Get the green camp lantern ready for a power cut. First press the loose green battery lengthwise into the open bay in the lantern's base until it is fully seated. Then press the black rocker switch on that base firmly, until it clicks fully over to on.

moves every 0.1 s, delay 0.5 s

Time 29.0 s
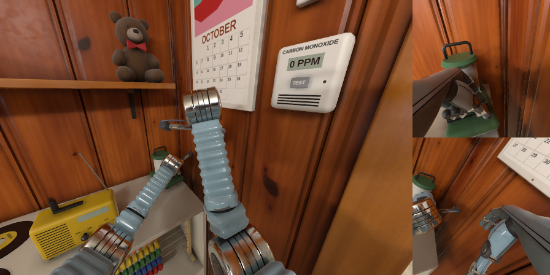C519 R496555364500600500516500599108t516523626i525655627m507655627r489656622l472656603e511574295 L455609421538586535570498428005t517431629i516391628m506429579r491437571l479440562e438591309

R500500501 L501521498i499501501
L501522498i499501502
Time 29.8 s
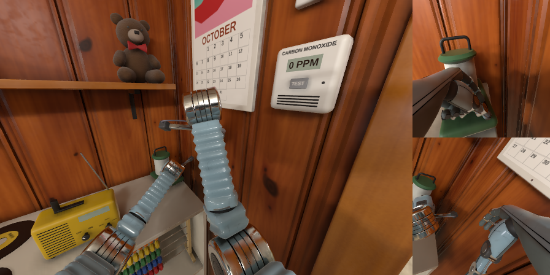C519 R496555364500600500516500599108t516523626i525655627m507655627r489656622l472656603e511574296 L455612423538584538569502428004t517431629i517392625m506429579r491437571l479440562e438593308

L502507498t499509499i498485504
L501496498i498484503
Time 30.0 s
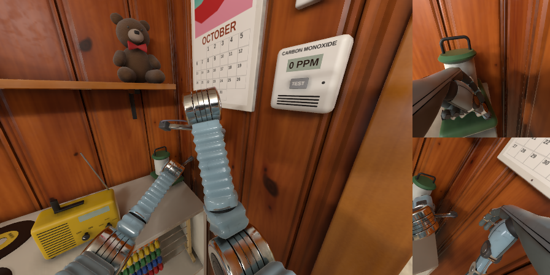C519 R496555364500600500516500599108t516523626i525655627m507655627r489656622l472656603e511574296 L455612423538584538569502428004t517431629i517392625m506429579r491437571l479440562e438593308

L500484497t499502499i498488502
L499473488i500498499
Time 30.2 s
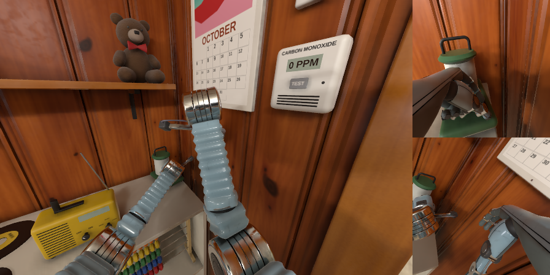C519 R496555364500600500516500599108t516523626i525655627m507655627r489656622l472656603e511574296 L455612423538584538569502428004t517431629i517392626m506429579r491437571l479440562e438593309

R501499498 L498471476i501505498
R500500499 L496475469i502506498e482507491
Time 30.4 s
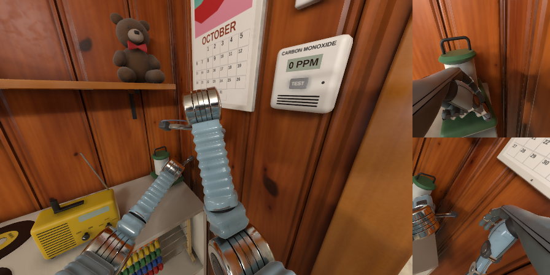C519 R496555364500600500516500599108t516523626i525655627m507655627r489656622l472656603e511574296 L455611422538585537569501428015t517439629i516385628m506429579r491437571l479440562e438592308

L496478466m501501501
L498483471
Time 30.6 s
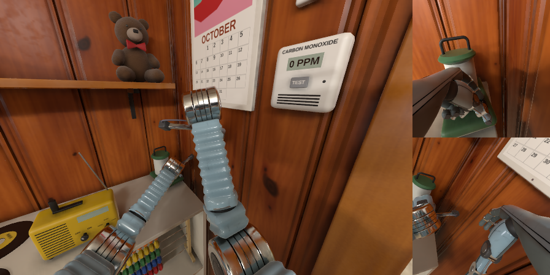C519 R496555364500600500516500599108t516523626i525655627m507655627r489656622l472656603e511573295 L455609420538586535569499428022t517441628i515375630m506429579r491437571l479440562e438591308

L499487478
L501492488
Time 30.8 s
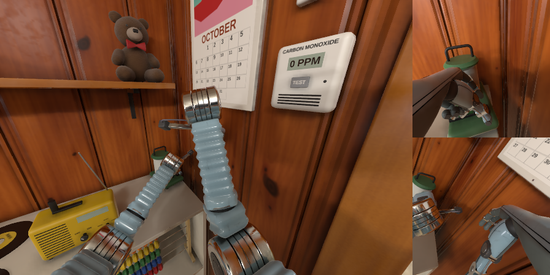C519 R496555364500600500516500599108t516523626i525655627m507655627r489656622l472656603e511573295 L455602416538585535570499428022t517442628i515377629m506429579r491437571l479440562e436592307

hold
L500500499
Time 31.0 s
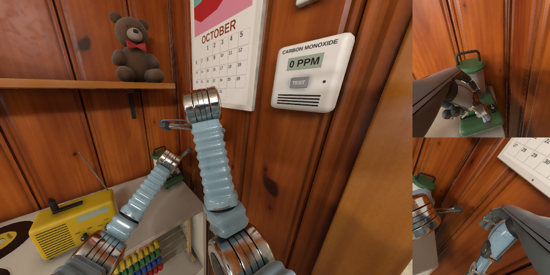C519 R496555364500600500516500599108t516523626i525655627m507655627r489656622l472656603e511573295 L454598410538585536570499428021t517442628i516380628m506429580r491437571l479440562e434593306

hold
hold
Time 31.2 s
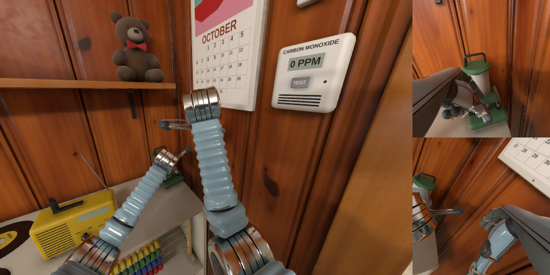C519 R496555364500600500516500599108t516523626i525655627m507655627r489656622l472656603e511573295 L454594404538585536570499428020t517442628i516381628m507429580r491437571l479440562e430595304

hold
hold
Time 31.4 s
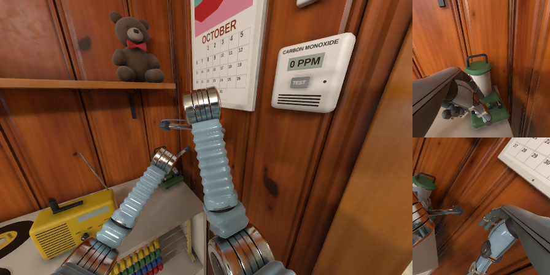C519 R496555364500600500516500599108t516523626i525655627m507655627r489656622l472656603e511573295 L454593403538585535569499428020t517442628i516381628m507429580r491437571l479440562e430595304

hold
hold
